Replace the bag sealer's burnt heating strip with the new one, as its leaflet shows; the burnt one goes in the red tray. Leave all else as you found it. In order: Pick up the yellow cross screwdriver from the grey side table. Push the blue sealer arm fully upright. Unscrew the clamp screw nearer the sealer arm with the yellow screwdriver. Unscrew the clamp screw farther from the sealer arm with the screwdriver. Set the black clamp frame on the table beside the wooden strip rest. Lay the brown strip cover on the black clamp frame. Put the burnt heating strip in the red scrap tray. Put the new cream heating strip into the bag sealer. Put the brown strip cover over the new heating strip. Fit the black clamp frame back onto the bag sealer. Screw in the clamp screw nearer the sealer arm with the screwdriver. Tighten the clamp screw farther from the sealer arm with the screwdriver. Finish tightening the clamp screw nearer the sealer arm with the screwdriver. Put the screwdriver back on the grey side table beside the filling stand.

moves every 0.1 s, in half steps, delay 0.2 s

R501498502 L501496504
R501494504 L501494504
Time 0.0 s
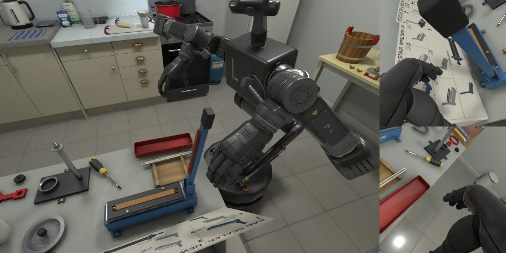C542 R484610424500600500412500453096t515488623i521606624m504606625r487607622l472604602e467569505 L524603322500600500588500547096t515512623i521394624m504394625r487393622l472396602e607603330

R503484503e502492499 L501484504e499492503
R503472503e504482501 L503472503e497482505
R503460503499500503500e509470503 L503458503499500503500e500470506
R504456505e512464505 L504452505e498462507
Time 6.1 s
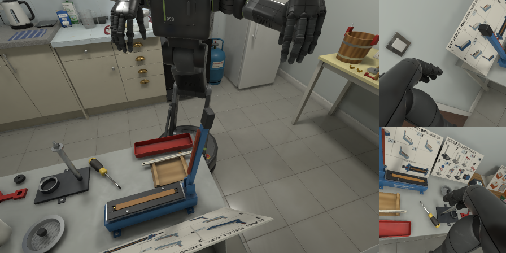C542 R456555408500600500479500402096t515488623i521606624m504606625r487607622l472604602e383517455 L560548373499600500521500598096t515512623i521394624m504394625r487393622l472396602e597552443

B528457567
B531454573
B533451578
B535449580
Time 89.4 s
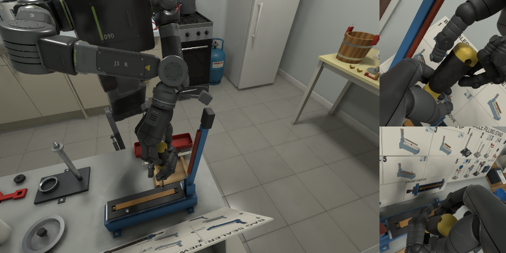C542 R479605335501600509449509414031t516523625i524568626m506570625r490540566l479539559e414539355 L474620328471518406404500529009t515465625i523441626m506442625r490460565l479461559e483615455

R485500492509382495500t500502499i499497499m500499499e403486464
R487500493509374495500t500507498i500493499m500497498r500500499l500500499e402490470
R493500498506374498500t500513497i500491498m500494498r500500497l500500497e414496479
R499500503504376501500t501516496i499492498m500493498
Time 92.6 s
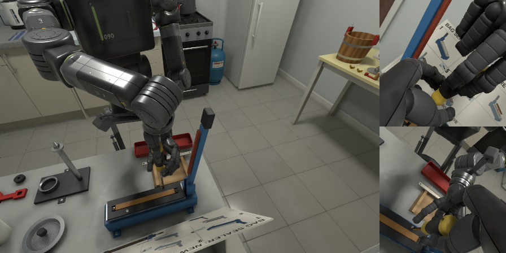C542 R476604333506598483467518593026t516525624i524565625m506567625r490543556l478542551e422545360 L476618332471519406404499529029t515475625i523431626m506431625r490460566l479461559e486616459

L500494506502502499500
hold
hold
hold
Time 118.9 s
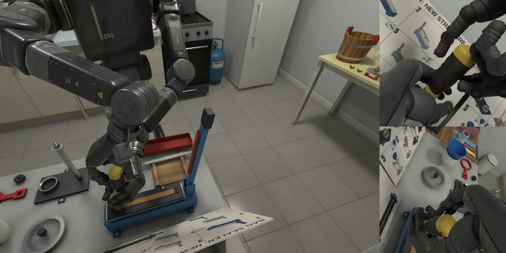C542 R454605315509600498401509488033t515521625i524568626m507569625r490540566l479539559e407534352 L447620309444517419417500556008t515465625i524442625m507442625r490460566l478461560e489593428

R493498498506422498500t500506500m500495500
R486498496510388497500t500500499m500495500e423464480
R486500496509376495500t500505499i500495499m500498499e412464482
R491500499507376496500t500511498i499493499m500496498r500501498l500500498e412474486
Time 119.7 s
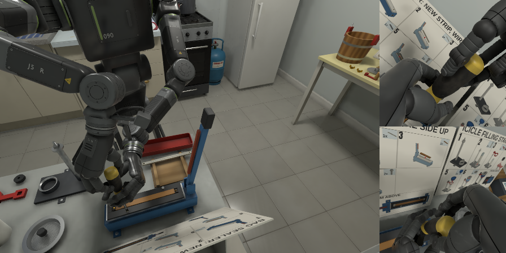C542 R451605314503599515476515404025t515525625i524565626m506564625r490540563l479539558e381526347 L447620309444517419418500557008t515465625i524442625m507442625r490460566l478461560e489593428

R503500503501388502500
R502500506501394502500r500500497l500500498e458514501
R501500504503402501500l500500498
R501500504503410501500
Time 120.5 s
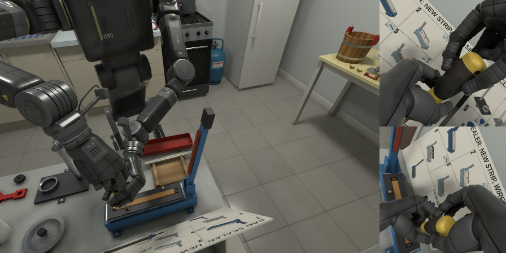C542 R451605314482598502594518472025t515525625i524565626m507564625r490541557l479540552e367533347 L447620309444517419417500556008t515465625i524442625m507442625r490460566l478461560e489593428

R500500506503396503500
R500500506503390503500
R500500506503382503500r500502499e584526499
R500500506503376503500
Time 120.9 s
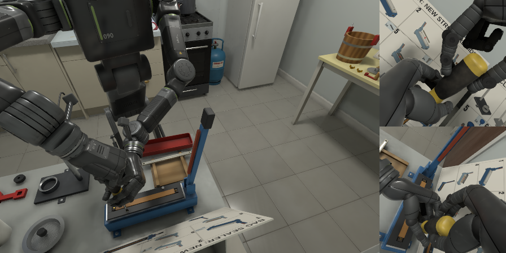C542 R451605314483598491590520539025t515525625i524565626m507564625r490541557l478541551e374541346 L447620309444517419417500556008t515465625i524442625m507442625r490460566l478461560e489593428

R498500507501374504500e607510508
R498500507502374506500
R495500506502374506500
R497500505502392506500
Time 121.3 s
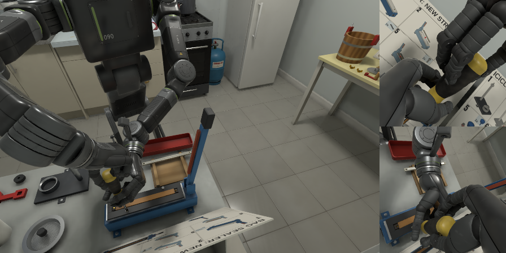C542 R451605314493598482539520590025t515525625i524565626m507564625r490543556l478541551e393543348 L447620309444517419417500556008t515465625i524442625m507442625r490460566l478461560e489593428

R497500505501436504500
R499500503501478504500
hold
R499500504499500503500
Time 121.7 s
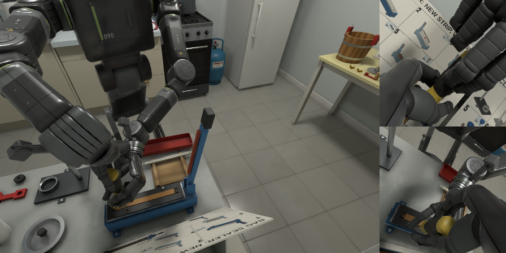C542 R451605315503598481481519596025t515525625i524565626m507564625r490543556l478541551e403544350 L447620309444517419418500557008t515465625i524442625m507442625r490460566l478461560e489593428

hold
hold
R501498504500500500500
hold
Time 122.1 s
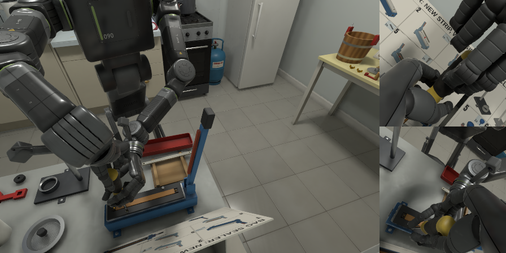C542 R451605315503598481480519596025t515525625i524565626m507564625r490543556l478541551e403544350 L447620309444517419418500557008t515465625i524442625m507442625r490460566l478461560e489593428

hold
hold
R501498504500500500500
hold
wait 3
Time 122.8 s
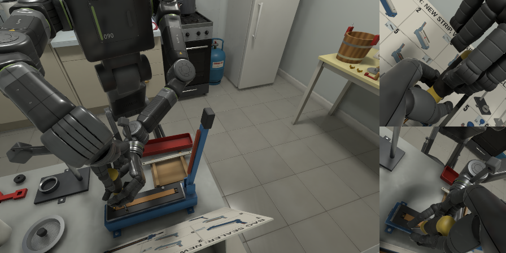C542 R451605315503598482480518596025t515525625i524565626m507564625r490543556l478541551e403544351 L447620309444517419418500557008t515465625i524442625m507442625r490460566l478461560e489593428

R499498503498502501500t501509498i499495498m500496498
R499498503499506503500t500501500i500499500m500499500
R499498503499516503500t500499500i500501500m500501500
R501498504498530501500t500499500i500502500m500502500
R503496503497564499500t500499500i500503500m500503500
R504492505495598497500t500498500i500503500m500503500e430498478
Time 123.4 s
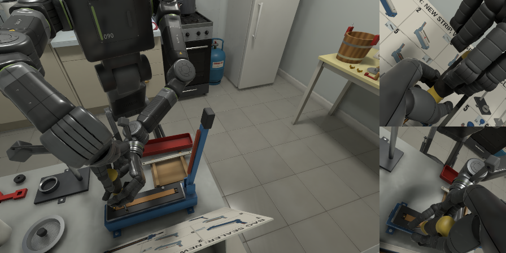C542 R451605314500598481486519597028t515523625i524566626m507565625r490543556l478541551e402544350 L447620309444517419418500557008t515465625i524442625m507442625r490460566l478461560e489593428

R506486506495618497500t500493500i500509500m500509500r500499502l500499502e406492481
R507480508493624498500t500489500i499513500m500513500r500498506l500498505e399486486
R509476508492624496500t500488500i499513500m500514500r500499505l500499504e403480491
R508480506492620496500t500494500r500499503e417474495
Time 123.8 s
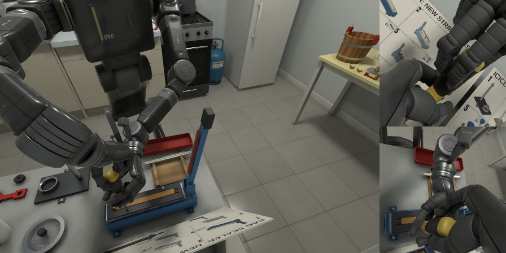C542 R451604315488598482550522584039t515518625i524573626m507572625r490542557l478541552e385543346 L447620309444517419417500556008t515465625i524442625m507442625r490460566l478461560e489593428

R506484506494614495500r500500502l501500502
R506484505494608494500r500500502
R503490503494602494500r500500502
R503494501494598495500r500500502l500500502e475464506
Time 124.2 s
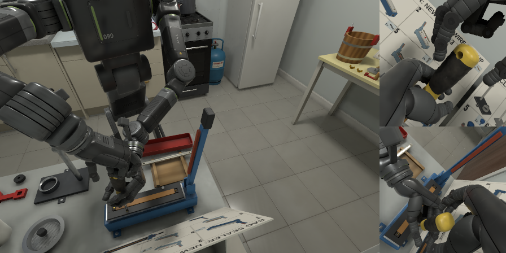C542 R452601316478597492595523520058t515510625i523583626m507583625r490541562l478540556e371537346 L447620309444517419418500557008t515465625i524442625m507442625r490460566l478461560e489593428

R501498502496598495500r500500502 Le496498499
R501498502496598493500r500500502l500500502e501478502
R501494502494598494500
R499500503494604495500r500499501
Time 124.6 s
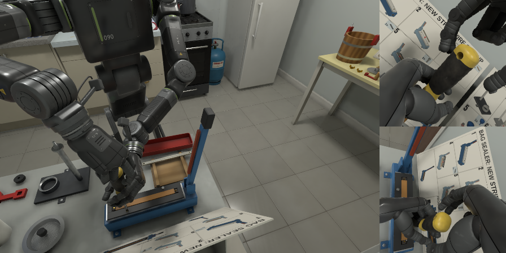C542 R452600316480598503587519455058t515510625i523583626m507583625r490541564l478540558e368530347 L447620309444517419417500556008t515465625i524442625m507442625r490460566l478461560e489593428

R500494500494610494500r500499501
R498498501494618494500
R499498503494620494500
R499496503494622495500e571502501
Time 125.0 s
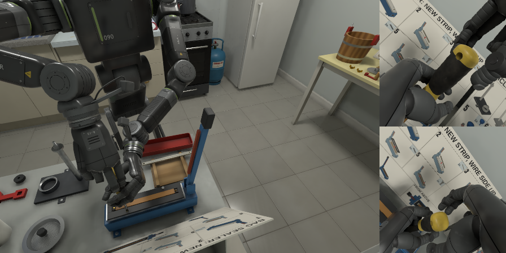C542 R452600316491599511526513404058t515510625i523583626m507583625r490540566l478540559e374530346 L447620309444517419418500557008t515465625i524442625m507442625r490460566l478461560e490594428

R497498505494624495500
R497498505494622495500e578508507
R498502507496622495500
R498498507496624493500
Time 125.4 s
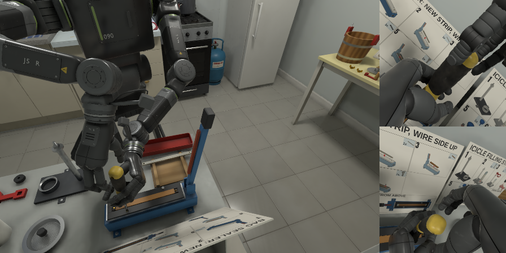C542 R452600316505599509447510416058t515510625i523583626m507583625r490540566l478540559e388531347 L447620309444517419418500557008t515465625i524442625m507442625r490460566l478461560e489593428

R499500509496624493500
R500498506495598497500e550522513
R500498506497552499500
hold
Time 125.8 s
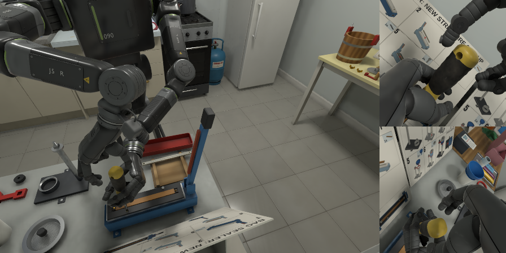C542 R452600316513599499404512473058t515510625i523583626m507583625r490540566l478540559e400536349 L447620309444517419418500557008t515465625i524442625m507442625r490460566l478461560e489593428

hold
hold
hold
R508504499501504504500t500501500i500499500m500497500
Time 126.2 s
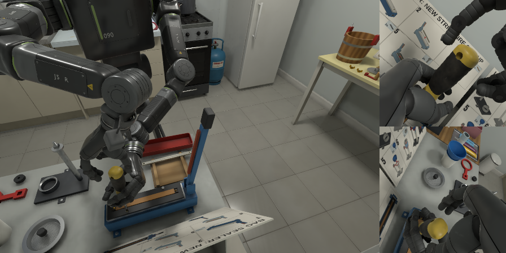C542 R452600316513599497402512486058t515510625i523583626m507583625r490540566l478540559e400536350 L447620309444517419418500557008t515465625i524442625m507442625r490460566l478461560e489593428

R512510498502506506500t500503500i500497500m500495500
R511516501502504506500m500495500
R503516501t500504500i500496500m500495500
R499514503498498501500t500503500i500495500m500495500
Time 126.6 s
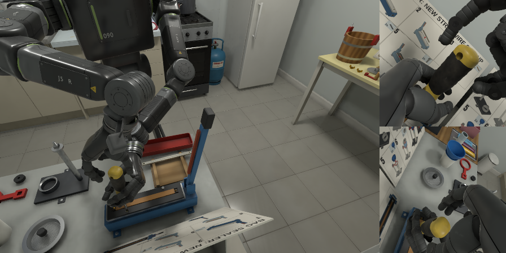C542 R454602316510599498401510489054t515512625i523581626m507580625r490540566l478540559e405538351 L447620309444517419418500557008t515465625i524442625m507442625r490460566l478461560e489593428

R499510503t500504500i500494500m500495500
R499506503500498500500t500504500i500494500m500495500
R499502503500498500500t500504500i500493500m500495500
Rt500505500i500493500m500495500
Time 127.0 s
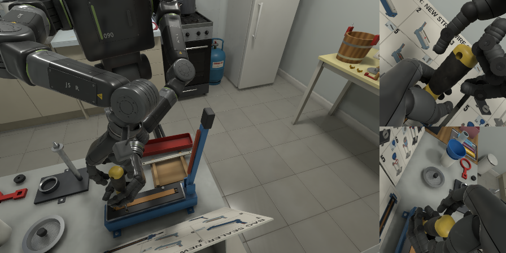C542 R453605315509600497401509488042t515517625i523575626m507573625r490540566l478540559e405540351 L447620309444517419418500557008t515465625i524442625m507442625r490460566l478461560e489593428

R501498504500490500500t500505500i500493500m500495500
R496498499504450499500t500506500i500493500m500495500
R491498497508406498500t500506500i500498500m500495500e438474482
R488498495510380497500t500501499i500499499m500494500e418468480
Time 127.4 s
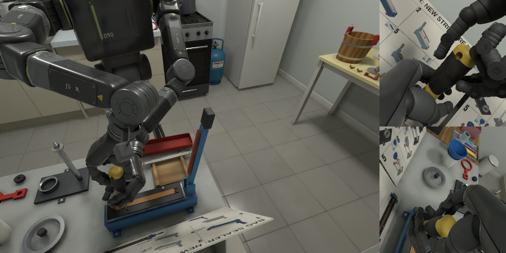C542 R453605315510600498402509482031t515521625i524568626m507567625r490540566l478540559e402539350 L447620309444517419417500556008t515465625i524442625m507442625r490460566l478461560e489593428

R489500497510376497500t500506498i500495498m500498499e411472484
R493500498508376498500t500512497i499492498m499497498r500500498l500500499
R497498499504374501500t501519496i499491498m499496497r500500497l501500497
R503500501503376501500i499490498m499494497e422498497
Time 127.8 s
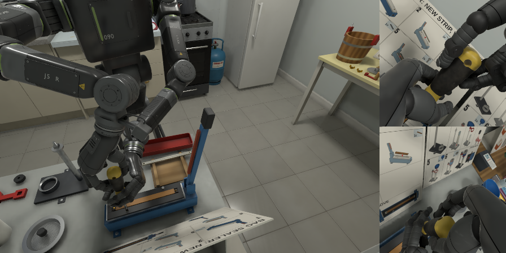C542 R451605314506599513455514412029t515521624i524566625m506565625r490540566l478540559e385533347 L447620309444517419418500557008t515465625i524442625m507442625r490460566l478461560e489593428

R506498505503376501500m500494498r500500497
R504498505503380501500r500500497l500500498e438502503
R503500503503386501500l500500498e453498504
R501500504503396501500r500500497l500500498
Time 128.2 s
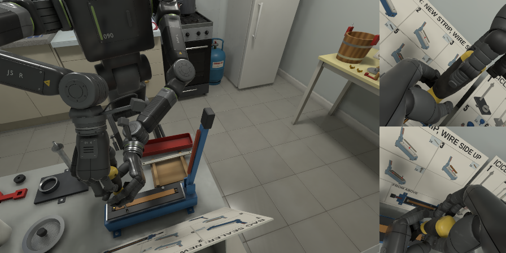C542 R451605314493599515527516405027t515523624i524565626m506565625r490540562l479540556e371533346 L447620309444517419418500557008t515465625i524442625m507442625r490460566l478461560e489593428

R501500504503402501500l500501498
R501500504503406501500r500501497l500501498e489522499
R501500504503408501500
R501500504503408501500r500501498l500501498e511526496
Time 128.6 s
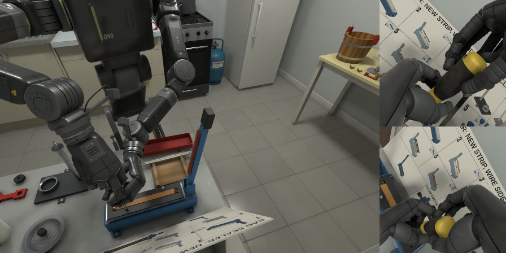C542 R451605315483598506587518453027t515523624i525565626m506565625r490540559l479541553e366535347 L447620309444517419417500556009t515465625i524442625m507442625r490460566l478461560e489593428

R501500504503404501500e526528496
R500500506503398503500
R500500506503392503500i498490497r499501499
R500500506503386503500e575520499
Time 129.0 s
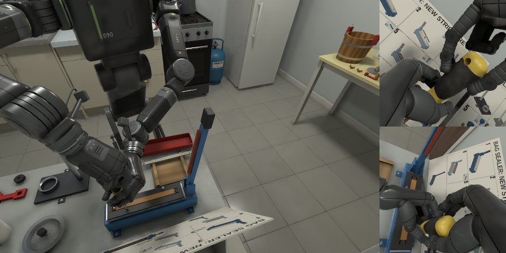C542 R451605314482598496598518507027t515523624i525565626m506565625r490541557l478541552e370540346 L447621309444517419417500557009t515465625i524442625m507442625r490460566l478461560e489594428

R498500507503378503500
R498500507502374506500r500502499
R498500507502374506500
R497500505502372506500
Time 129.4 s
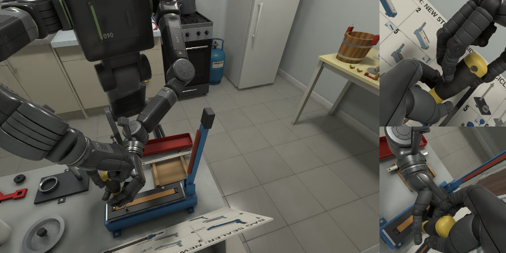C542 R451605314490598483554520582027t515523625i524565626m506564625r490542556l478542551e386543347 L447620309444517419417500556009t515465625i524442625m507442625r490460566l478461560e489593428

R497500503502382506500e594494525
R497498505501422504500
R499498503501466504500
hold
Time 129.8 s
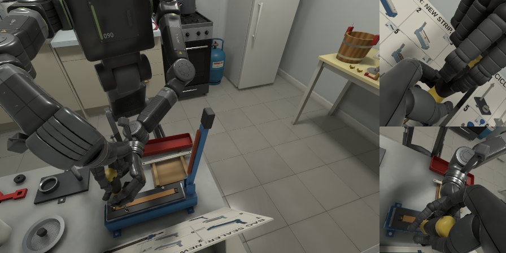C542 R451605314501598481487519597027t515522625i524565626m506564625r490543556l478542551e402543350 L447621309444517419418500557008t515465625i524442625m507442625r490460566l478461560e489593428

hold
hold
R499498504498502501500t501509499i499495499m500497499
R499498504498506501500t500501500i500499500m500499500
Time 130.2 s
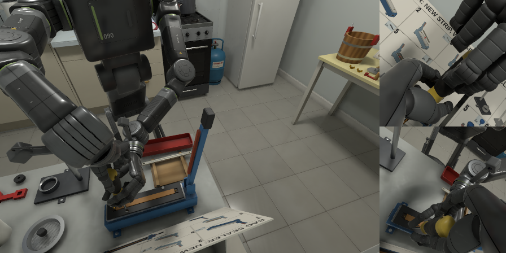C542 R451605314502598482480518596027t515523625i524565626m506564625r490543556l478542551e404543351 L447620309444517419418500557008t515465625i524442625m507442625r490460566l478461560e489593428

R501498504498516501500t500499500i500501500m500501500
R503498503499530498500t500499500i500502500m500502500
R504494505497564499500t500499500i500503500m500503500
R504490505496598499500t500498500i500503500m500503500
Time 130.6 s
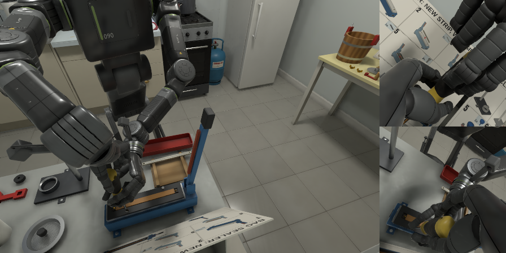C542 R451605314500598481490519598031t515520625i524567626m506566625r490543556l478542551e402543350 L447620309444517419418500557008t515465625i524442625m507442625r490460566l478461560e489593428

R504484505495618497500t500493499i500510499m500510500r500498504l500499502e407492479
R506480506495622497500t500488499i499514499m500515500r500499503l501498505e405484484
R509478508492622496500t500491500i499513500m500513500r500498507l500499504e407476490
R509480508492622496500t500496500r500500504e413472496
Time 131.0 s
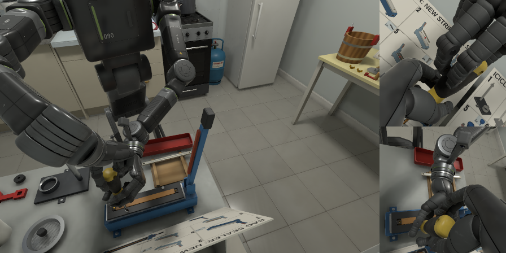C542 R451603315486598483558522579047t515514624i524576625m506576625r490542558l478540553e386542346 L447621309444517419418500557008t515465625i524442625m507442625r490460566l478461560e489594428

R508480506492616494500i500502500m500503500r500500504l500500502e427466500
R506486505494608494500r500500502e445454505
R503492503494602495500r500500502
R501494502496598495500l500500502
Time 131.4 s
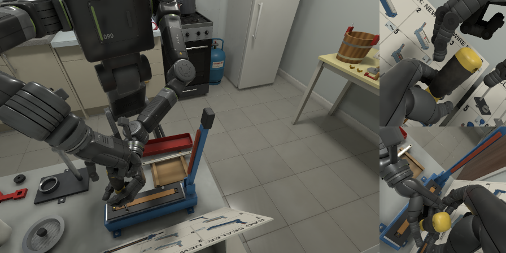C542 R452600316479597491595523521058t515510624i524583626m506583625r490541563l478540556e371535346 L447620309444517419417500556008t515465625i524442625m507442625r490460566l478461560e489593428

R501494502494594494500r500500502
R501496502494594494500r500499501e504462505
R501498502496594495500r500499501l501500501e523456505
R501496502496598495500
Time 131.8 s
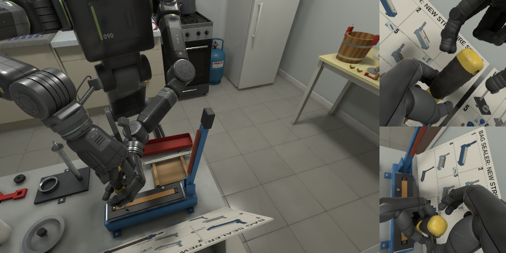C542 R452600316480598502588519456058t515510624i524583625m506583625r490541565l478540559e368527347 L447620309444517419418500557008t515465625i524442625m507442625r490460566l478461560e489594428

R501496502494604495500l501499501
R501498502494610494500
R498498501494616494500e564488503
R496498501494622494500
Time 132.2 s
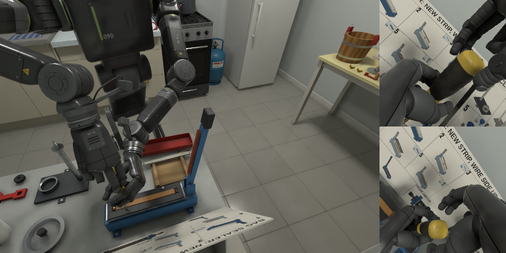C542 R453600316490599511532514406058t515510624i524583625m506583625r490540566l479539560e376522348 L447620309444517419417500557008t515465625i524442625m507442625r490460566l478461560e489594428

R497496503494624495500
R498498507494624495500e578516507
R500498506494624495500
R500498506494624494500e573524511
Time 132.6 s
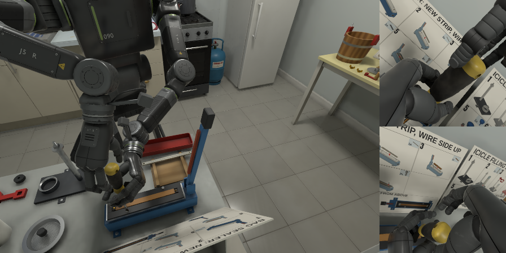C542 R452600316503599510461511408058t515510624i524583625m506583625r490540566l479539560e390522349 L447620309444517419418500557008t515465625i524442625m507442625r490460566l478461560e489594428

R499498509496624493500
R499498509496608495500
R500500506499564498500
R501498504500524500500
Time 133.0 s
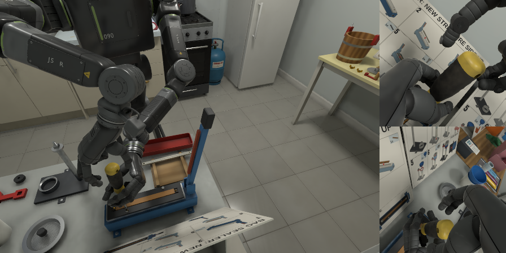C542 R452600316512599500406511468058t515510624i524583625m506583625r490540566l479539560e402527351 L447620309444517419418500557008t515465625i524442625m507442625r490460566l478461560e489593428

R499496504500504500500
hold
hold
R495504510494502495500t500502500i500499500m500499500
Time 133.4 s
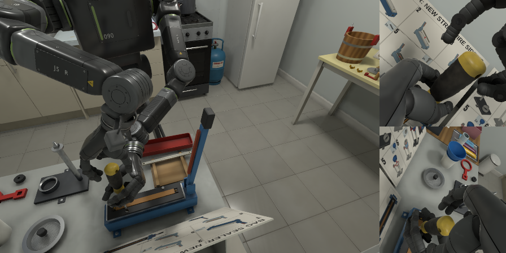C542 R452600316512599497402512487058t515510624i524583625m506583625r490540566l479539560e403529351 L447620309444517419418500557008t515465625i524442625m507442625r490460566l478461560e489593428

R488510516489504493500t500506500i500495500m500495500
R488514516492504494500
R494516508497500497500t500505500i500495500m500495500
R501516502t500504500i500495500m500495500
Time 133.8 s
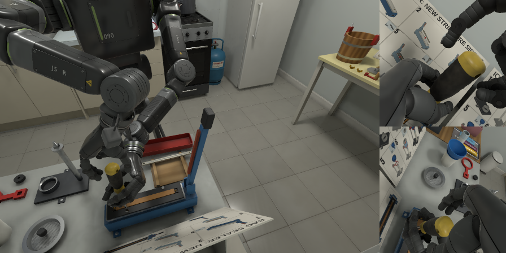C542 R451601318515599493402514488052t515513624i524580625m506581625r490540566l479539560e399528350 L447621309444517419418500557008t515465625i524442625m507442625r490460566l478461560e489593428

R503512501500498500500t500504500i500495500m500495500
R501506502t500504500i500495500m500495500e505496503
R499502503500498500500t500504500i500495500m500495500e503496501
Rt500504500i500495500m500495500
